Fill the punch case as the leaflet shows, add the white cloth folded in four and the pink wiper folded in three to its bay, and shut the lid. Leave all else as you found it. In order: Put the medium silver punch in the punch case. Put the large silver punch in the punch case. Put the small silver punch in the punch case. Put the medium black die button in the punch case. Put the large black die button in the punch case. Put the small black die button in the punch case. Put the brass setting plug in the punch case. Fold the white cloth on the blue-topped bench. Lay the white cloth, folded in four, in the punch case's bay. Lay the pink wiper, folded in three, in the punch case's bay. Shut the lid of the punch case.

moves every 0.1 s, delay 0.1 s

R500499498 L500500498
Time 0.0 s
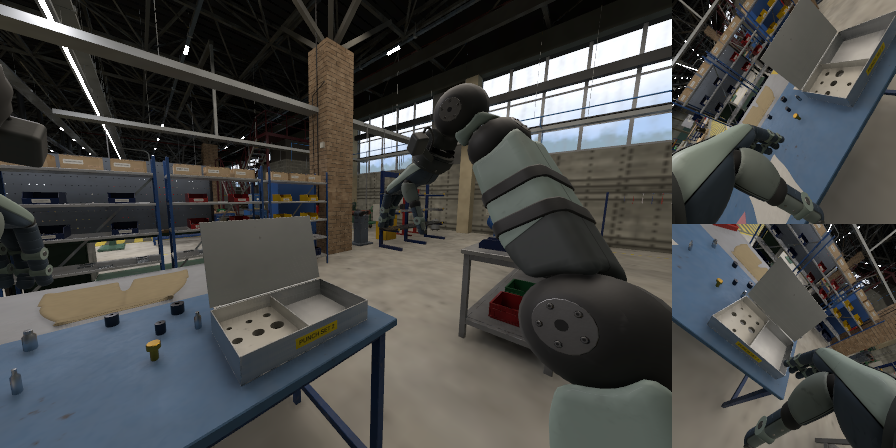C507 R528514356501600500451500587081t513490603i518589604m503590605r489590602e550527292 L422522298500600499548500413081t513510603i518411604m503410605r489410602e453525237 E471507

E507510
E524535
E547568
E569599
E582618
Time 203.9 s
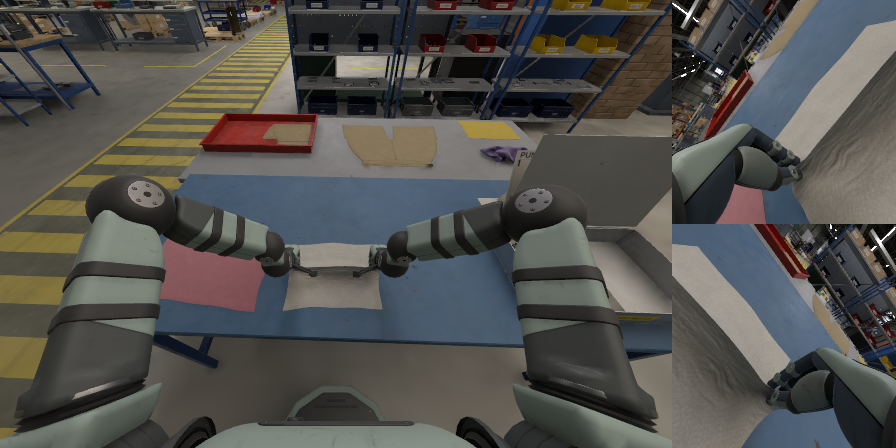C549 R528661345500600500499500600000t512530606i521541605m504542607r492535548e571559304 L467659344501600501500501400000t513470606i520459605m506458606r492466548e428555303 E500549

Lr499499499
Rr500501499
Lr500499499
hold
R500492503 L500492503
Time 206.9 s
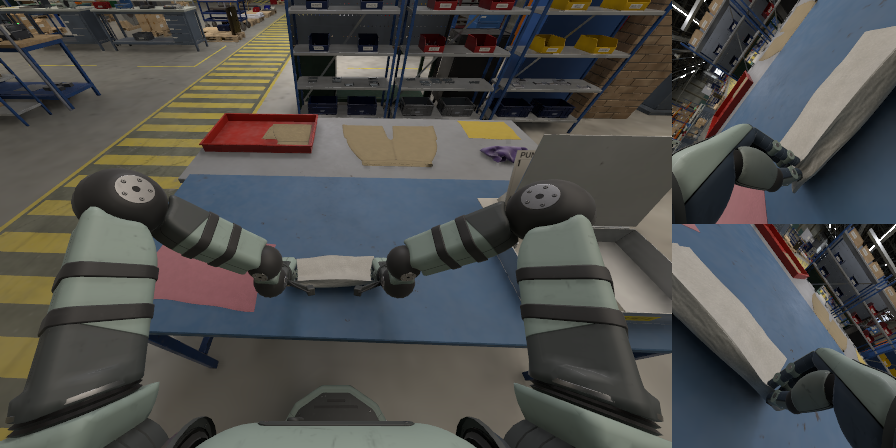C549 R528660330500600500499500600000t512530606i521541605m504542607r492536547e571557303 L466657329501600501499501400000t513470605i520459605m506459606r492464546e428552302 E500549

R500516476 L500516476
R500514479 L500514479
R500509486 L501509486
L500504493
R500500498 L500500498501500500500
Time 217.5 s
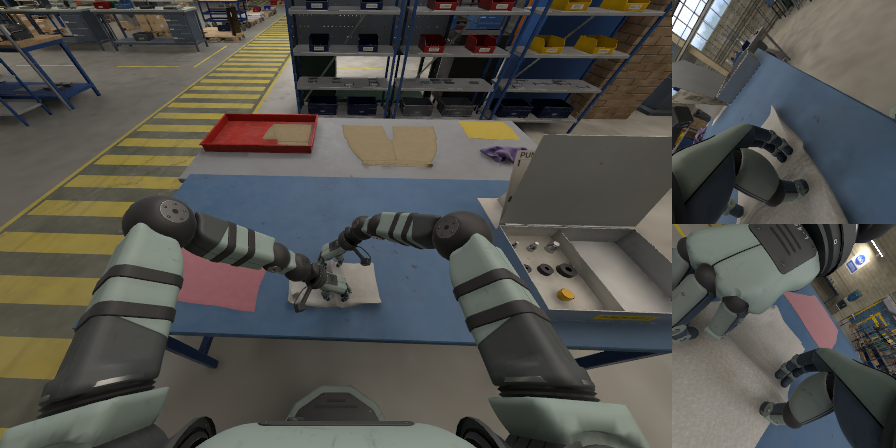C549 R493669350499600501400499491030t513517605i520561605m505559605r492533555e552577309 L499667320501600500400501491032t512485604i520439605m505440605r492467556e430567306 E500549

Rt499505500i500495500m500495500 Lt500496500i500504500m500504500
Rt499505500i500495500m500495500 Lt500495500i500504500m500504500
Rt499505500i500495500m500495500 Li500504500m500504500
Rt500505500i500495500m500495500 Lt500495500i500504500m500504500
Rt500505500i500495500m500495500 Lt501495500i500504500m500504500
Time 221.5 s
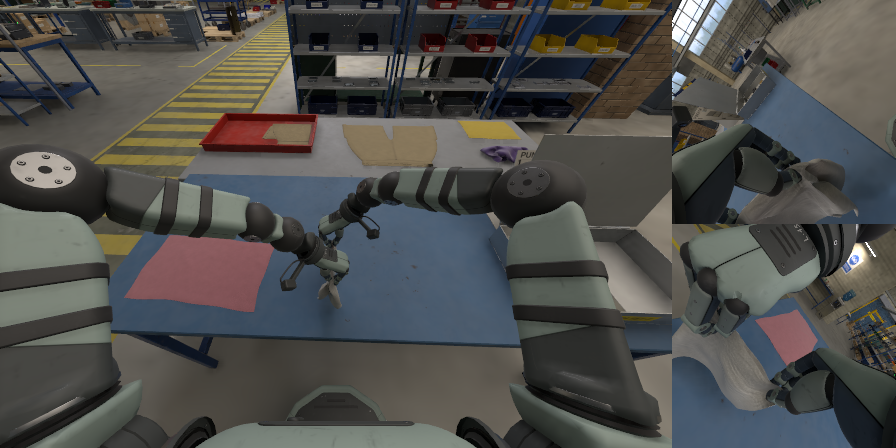C549 R494629345500600500400500494000t514532605i520544606m504541605r492536547e562547302 L498627315500600501400500496000t511472605i520460605m504459606r492464547e421538293 E500549

R502453485500503500500e512476484 L498453486500503500500
R502464489500503500500 L499464489500503500500
R502475493 L499476493
R501488497 L500487496
R500496499
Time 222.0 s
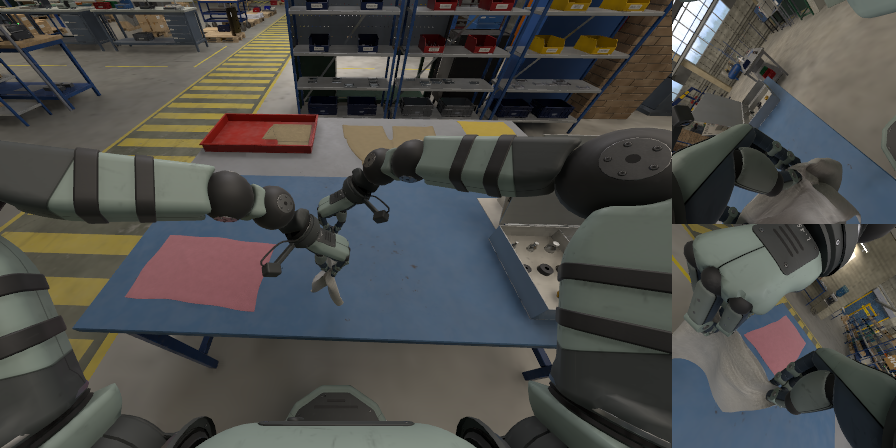C549 R495608339500600500400500500000t514532605i520544606m504541605r492536547e568534294 L497606309499600501400499501000t511472605i520460605m504459606r492464547e417526282 E500549

hold
hold
hold
hold
B500497500
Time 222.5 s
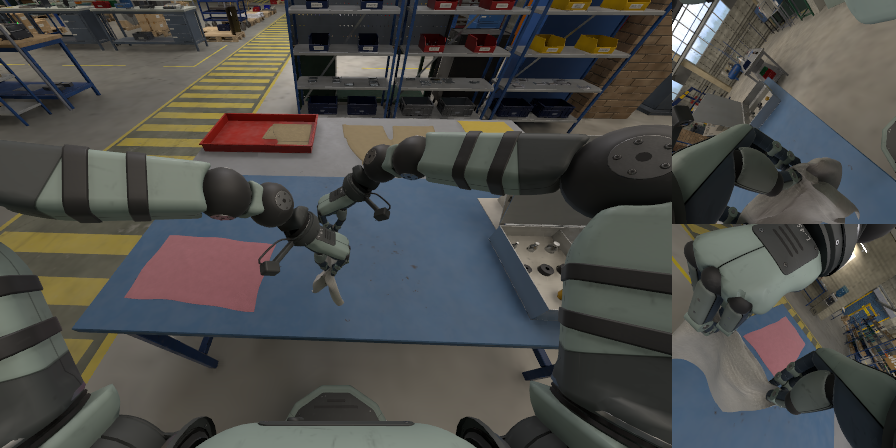C549 R495607339500600500400500500000t514532605i520544606m504541605r492536547e568534293 L497605308499600501400499501000t511472605i520460605m504459606r492464547e416526281 E500549

B501492500
B501487500
B501482499
B502476499
B502471499
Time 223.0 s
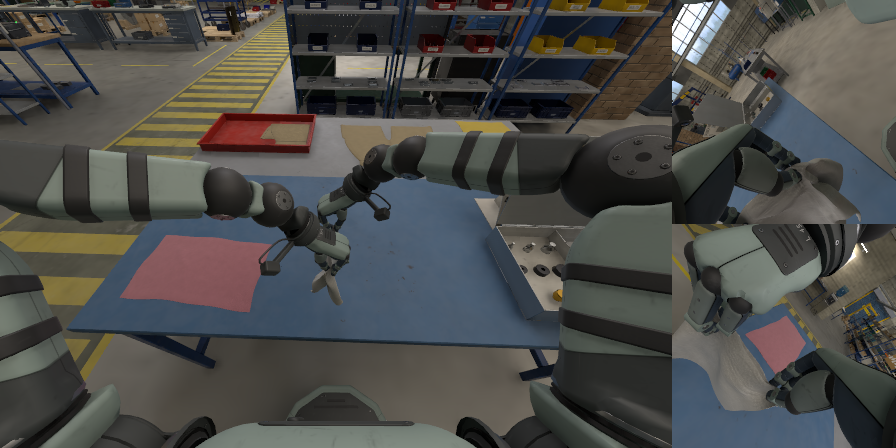C549 R495607339500600500400500500000t514532605i520544606m504541605r492536547e569534293 L497606309500600501400500501000t511472605i520460605m504459606r492464547e418526281 E500549

B502467499
B503463499
B503458499
B503454499
B504450499
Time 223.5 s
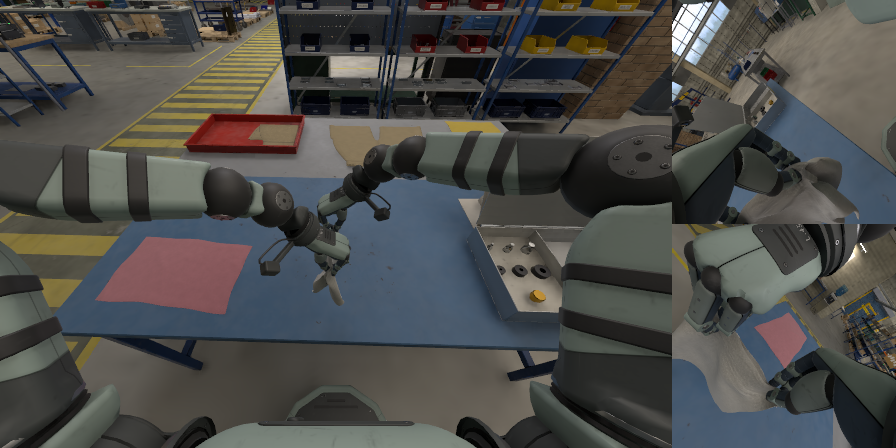C549 R495607339500600500400500500000t514532605i520544606m504541605r492536547e569534293 L497605309500600501400500501000t511472605i520460605m504459606r492464547e417526281 E500549

B504446498
B504443498
B504440498
B505438498
B505435498
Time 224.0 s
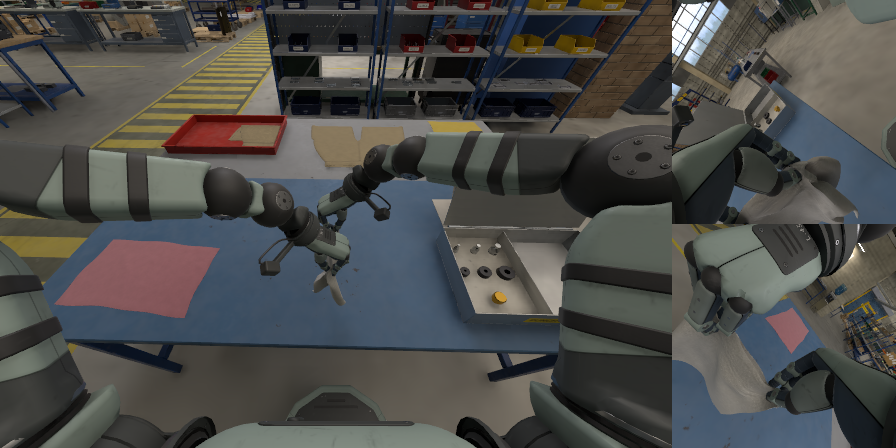C549 R495607339500600500400500500000t514532605i520544606m504541605r492536547e568534293 L497605309499600501400499501000t511472605i520460605m504459606r492464547e417526281 E500549

B505433498
B505432498
B505431498
B505430498
B505429498
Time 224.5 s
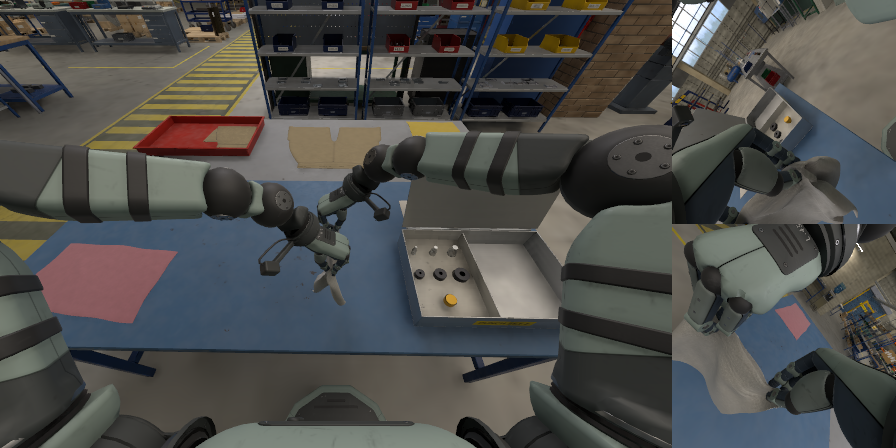C549 R495607339500600500400500500000t514532605i520544606m504541605r492536547e568534293 L497605309499600501400499501000t511472605i520460605m504459606r492464547e416526281 E500549

B505429498
B505430498
B505430498
B505431498
B505433499
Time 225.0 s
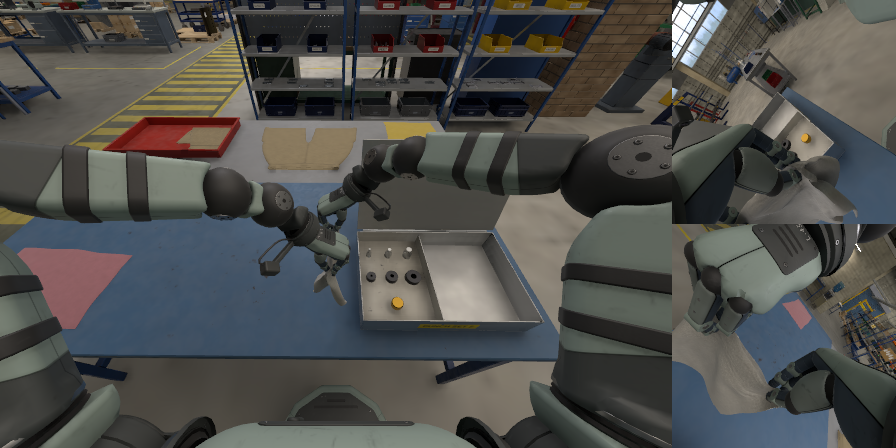C549 R495607339500600500400500500000t514532605i520544606m504541605r492536547e568534293 L497605309499600501400499501000t511472605i520460605m504459606r492464547e416526281 E500549

B505436499
B505437498
B504439498
B504443498
B504446498
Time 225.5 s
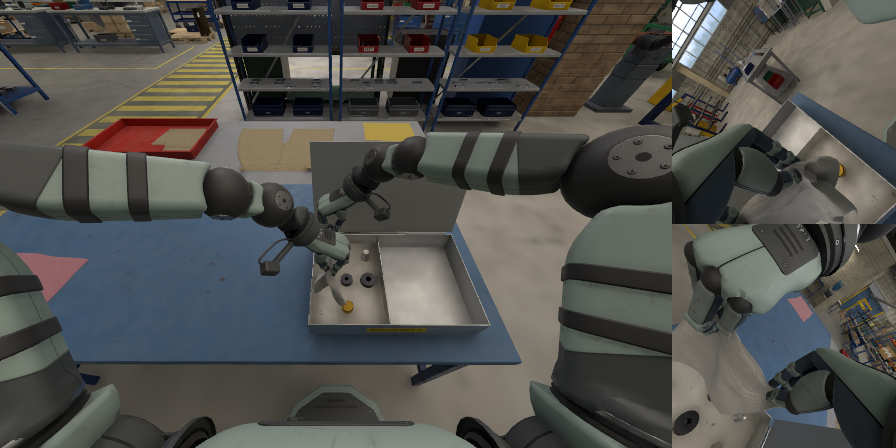C549 R495607339500600500400500500000t514532605i520544606m504541605r492536547e568534293 L497606309499600501400499501000t511472605i520460605m504459606r492464547e416526281 E500549

B504450498
B503454499
B503458499
B503461499
B503466499
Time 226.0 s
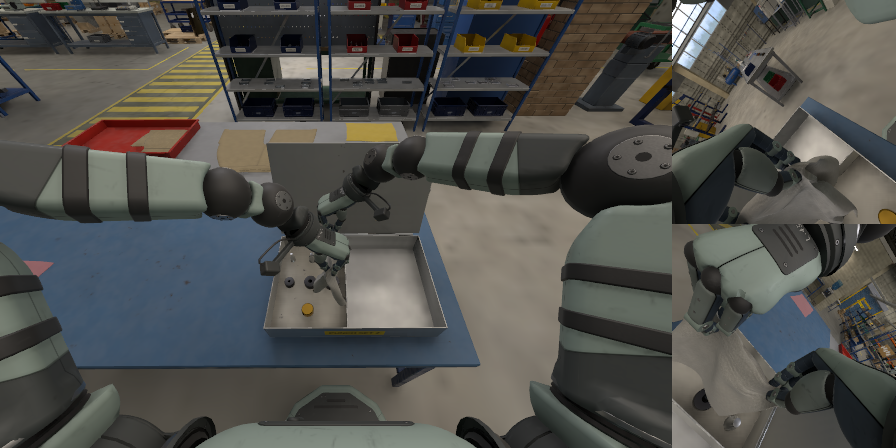C549 R495607339500600500400500500000t514532605i520544606m504541605r492536547e567534293 L497606308499600501400499501000t511472605i520460605m504459606r492464547e416526281 E500549

B502471499
B501476500
B501481500
B501487500
B501492499
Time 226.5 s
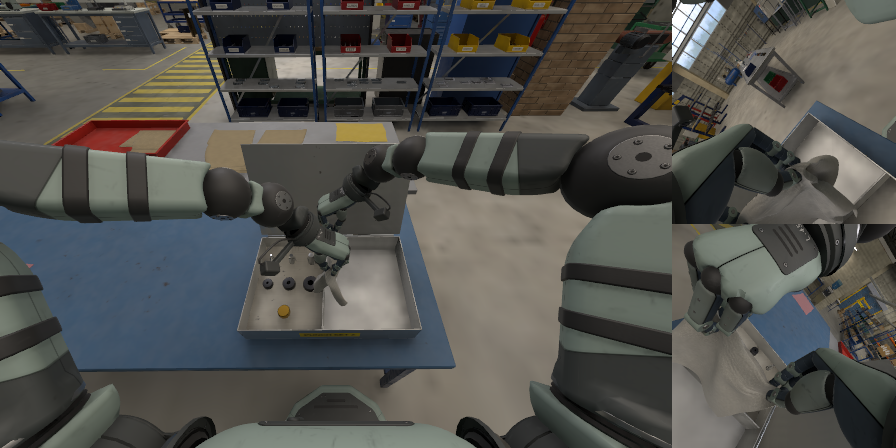C549 R495607339499600500400499500000t514532605i520544606m504541605r492536547e567534293 L496606308499600501400499501000t511472605i520460605m504459606r492464547e416526281 E500549

hold
hold
hold
hold
hold
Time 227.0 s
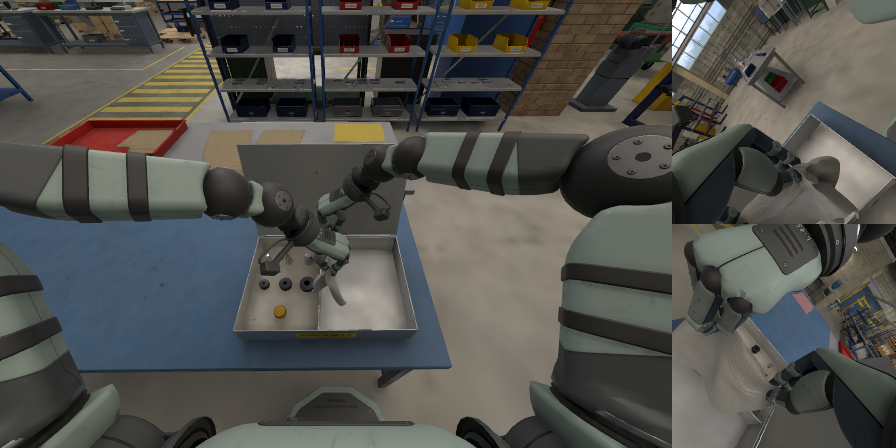C549 R495607339500600500400500500000t514532605i520544606m504541605r492536547e568534293 L497605309499600501400499501000t511472605i520460605m504459606r492464547e417526281 E500549

hold
hold
hold
hold
hold
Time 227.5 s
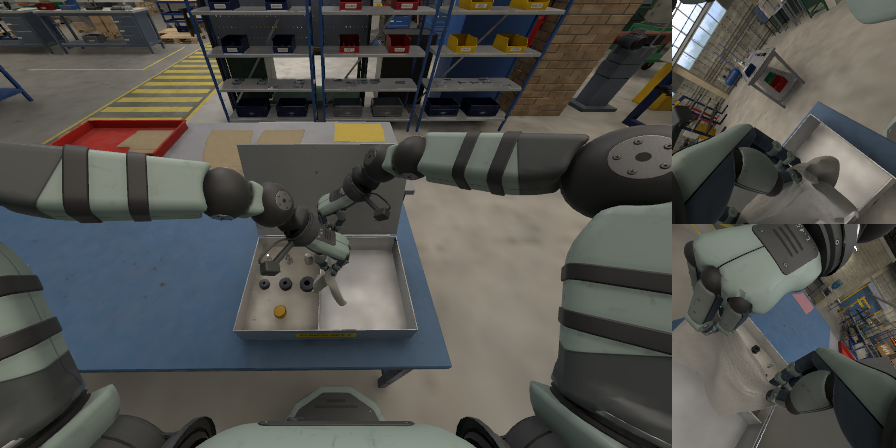C549 R495607339500600500400500500000t514532605i520544606m504541605r492536547e568534293 L497605309499600501400499501000t511472605i520460605m504459606r492464547e416526281 E500549

hold
R505508506 L505508507
R510518512500499500500 L510517514500499500500
R508527511 L508527513
R502532506 L502532506
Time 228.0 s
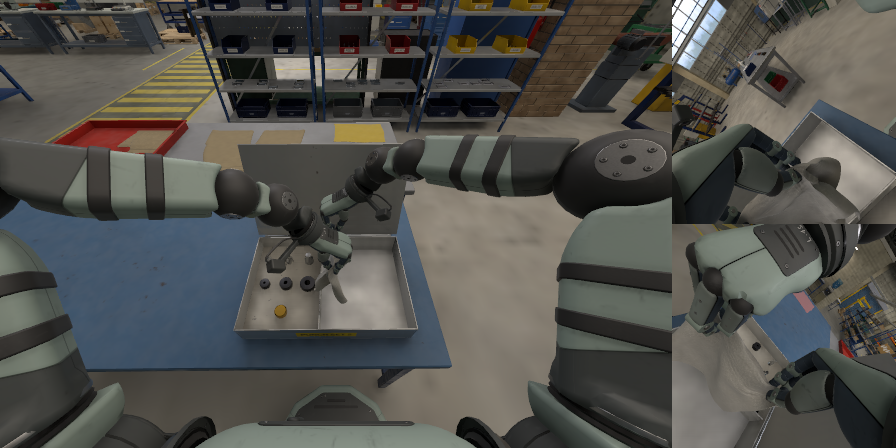C549 R497610342500600500400500499000t514532605i520544606m504541605r492536547e568536296 L499609312500600501400500501000t511472605i520460605m504459606r492464547e420528285 E500549

R494531501 L494531500
R489528497 L488529497
R485526497 L484527497
R485525498 L484525498
R492524499 L491525499
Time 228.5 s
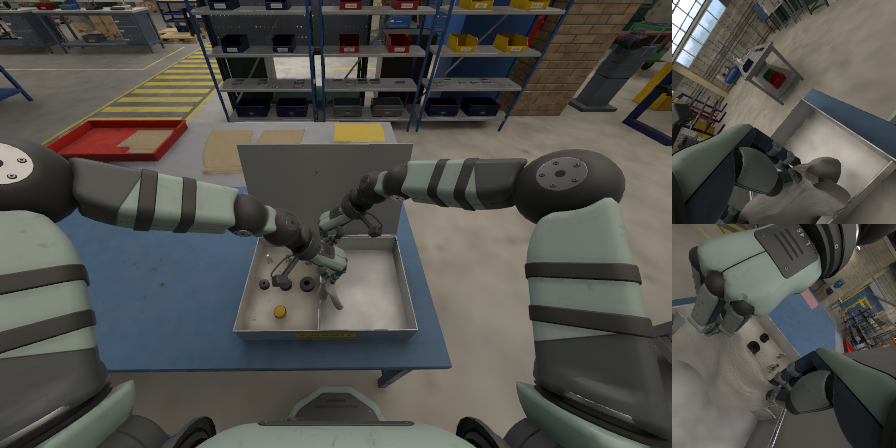C549 R494627343500600500400500499000t514532605i520544606m504541605r492536547e563545301 L495625313500600501400500500000t511472605i520460605m504459606r492464547e420535291 E500549

R502523500 L501524499
R516519500 L517519499
R528514499 L529514499
R533513498 L533513499e526515516
R531514498 L531514499
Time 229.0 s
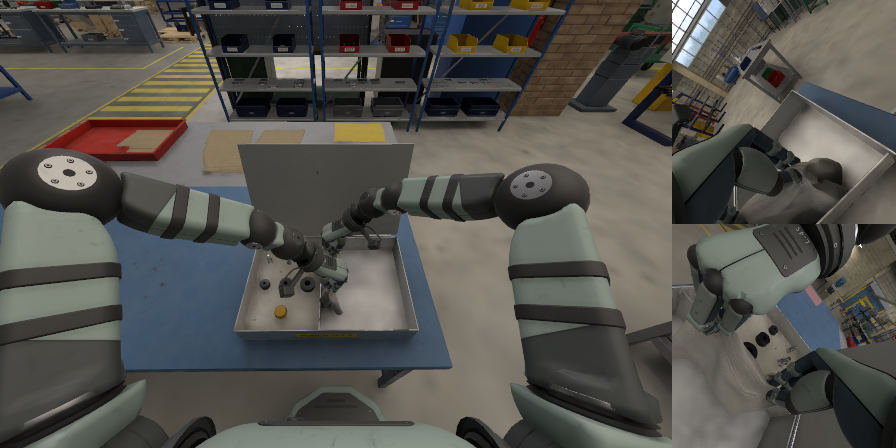C549 R498638343500600500400500499000t514532605i520544606m504541605r492536547e565550302 L499636313500600500400500500000t511472605i520460605m504459606r492464547e426542297 E500549

R527516499e517513500 L528516499
R524518499 L525517499
R524518500 L524517499
R524518500 L523518499
R523518499 L523518499
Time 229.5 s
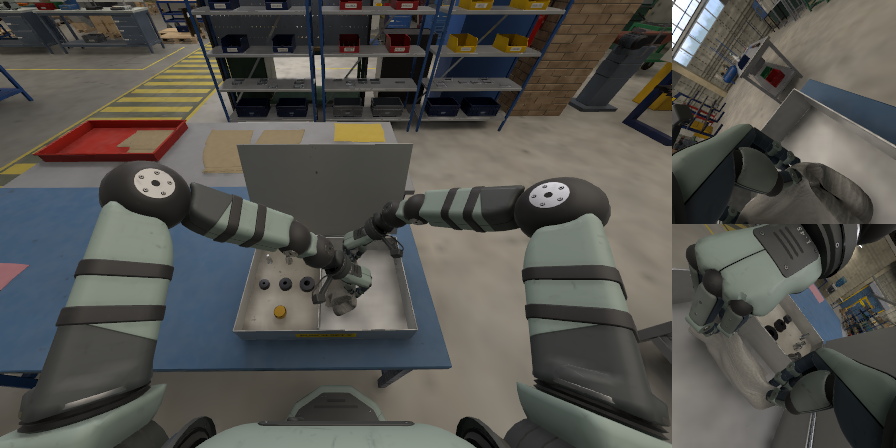C549 R512647343500600500400500499000t514532605i520544606m504541605r492536547e573555302 L514645314500600500400500500000t511472605i520460605m504459606r492464547e438551303 E500549

R522518499 L523518499
R521517499 L521517499
R520517499 L520517499
R518517499 L519517499
R518516499 L518516499
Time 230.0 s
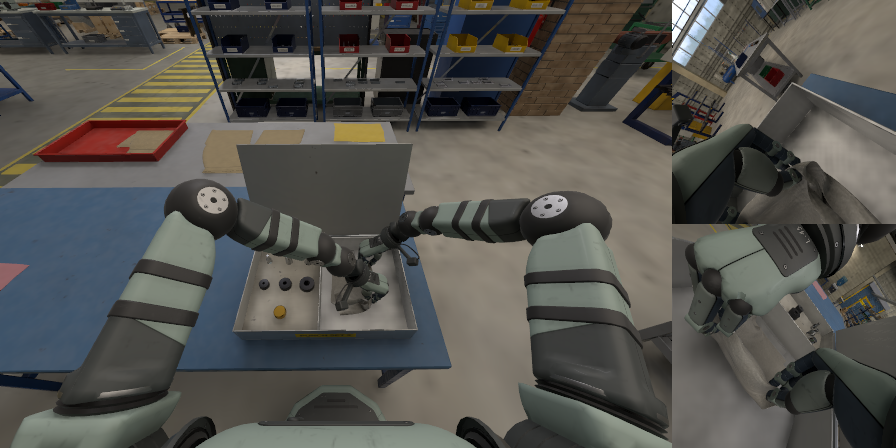C549 R524657344500600500400500499000t514532605i520544606m504541605r492536547e578561302 L526655314500600500400500500000t511472605i520460605m504459606r492464547e450560306 E500549

R516515499 L516515499
R513512499 L513512499
R508507499 L507507499
hold
hold
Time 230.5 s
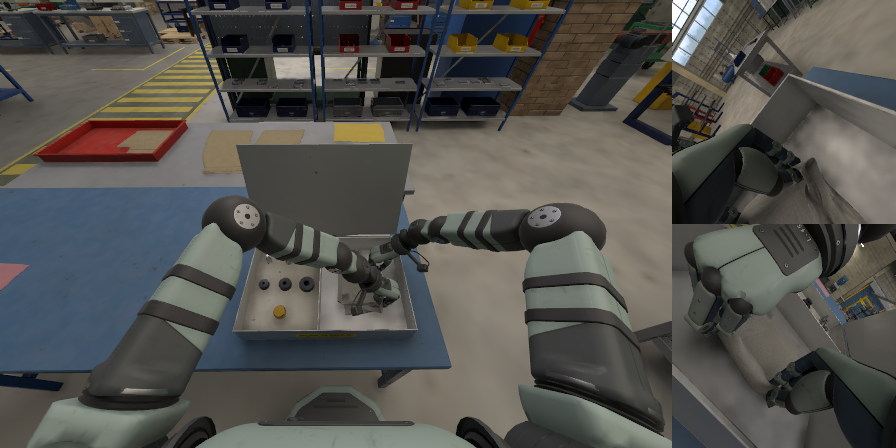C549 R532665344500600500400500499000t514532605i520544606m504541605r492536547e580566301 L534662314500600500400500500000t511472605i520460605m504459606r492464547e458567306 E500549

hold
hold
hold
R499499500 L498499499
R498499500 L498499499
